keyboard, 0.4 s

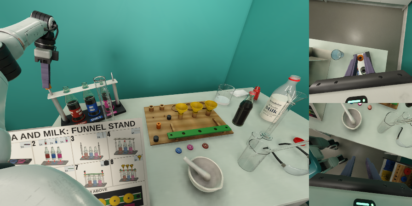R 334 331 49, -6 98 19, 95 0 31, 42. L -503 270 538, -31 94 -16, -46 0 89, 23. Base. Head 36 35. Camera 528, 0 57 82, 100 0 0

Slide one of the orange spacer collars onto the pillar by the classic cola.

L> f29 x6
